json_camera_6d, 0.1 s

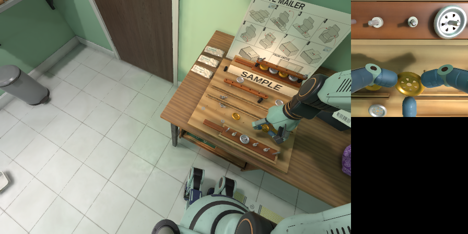R 357 45 574, 1 40 91, -52 -78 35, 33, tips 0 -25 132, 21 12 132, -21 12 132. Base. Camera 615, 0 -41 -91
{"arm": {"position": [0.357, 0.045, 0.574], "rotation": [-0.855, 0.476, -0.205, -0.518, -0.781, 0.349], "gripper": 0.033, "thumb": [0.000, -0.025, 0.132], "index": [0.021, 0.012, 0.132], "middle": [-0.021, 0.012, 0.132]}, "base": [0.000, 0.000, 0.000]}

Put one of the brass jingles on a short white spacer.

{"arm": {"position": [0.336, 0.071, 0.553], "rotation": [-0.855, 0.473, -0.212, -0.518, -0.779, 0.352], "gripper": 0.018, "thumb": [0.000, -0.022, 0.131], "index": [0.018, 0.010, 0.131], "middle": [-0.017, 0.009, 0.130]}, "base": [0.000, 0.000, 0.001]}
